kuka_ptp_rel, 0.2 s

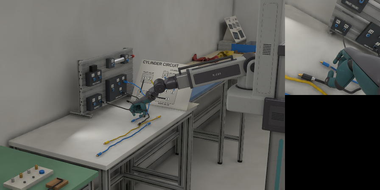R joints -25 75 47 -13 -38 41, 627 267 23, 2 23 -97, 100 -7 0, 10, tips 18 27 104, 18 69 105, 7 36 86, -9 32 79, -18 32 70. Torso joints 697. Base. Camera -469 2328 809, 44 -86 -27, -89 -46 0

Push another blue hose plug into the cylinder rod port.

PTP_REL {A1 -0.24, A2 -0.83, A3 16.7, A4 0.07, A5 1.57, A6 -1.13}
